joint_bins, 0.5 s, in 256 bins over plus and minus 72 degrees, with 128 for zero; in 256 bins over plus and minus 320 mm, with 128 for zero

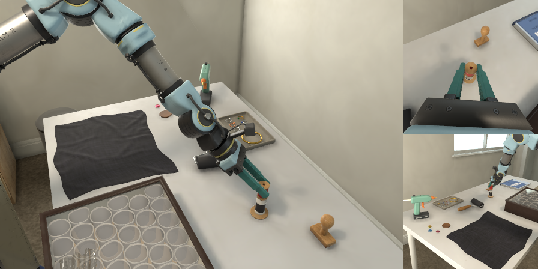R joints 36 60 -35 94 -25 -9 -116, 482 -795 92, 9 -70 -71, -99 -13 1, 27. Torso joints 664. Camera -139 -865 693, 76 29 -59, 36 -93 0

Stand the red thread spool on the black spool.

127 131 127 128 129 126 129 1 128
